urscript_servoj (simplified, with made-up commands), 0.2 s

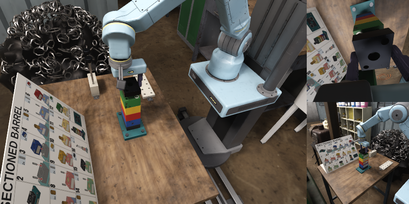R joints -27 36 -21 90 -3 66 74, 600 124 221, 1 0 -100, -100 2 -1, 56. Torso joints 539. Base. Camera 707 621 667, -29 -63 -72, -93 35 7
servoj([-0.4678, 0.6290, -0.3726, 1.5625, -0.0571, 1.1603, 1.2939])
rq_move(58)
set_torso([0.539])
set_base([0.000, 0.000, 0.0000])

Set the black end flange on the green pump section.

servoj([-0.4541, 0.6312, -0.3496, 1.5656, -0.0667, 1.1514, 1.3074])
rq_move(92)
